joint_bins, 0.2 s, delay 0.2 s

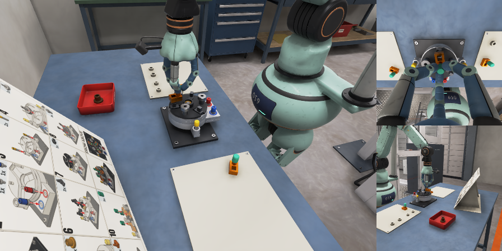R joints -9 17 112 -1 45 130, 432 67 145, 0 0 -100, -51 -86 0, 9, tips 0 -10 146, 14 7 146, -10 7 146. Torso joints 298. Base. Camera 565 538 453, -25 -69 -68, -95 30 4

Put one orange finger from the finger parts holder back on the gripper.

126 130 129 125 126 147 0 128 128 128 128 128 128 128 128 128 128 128 128 128
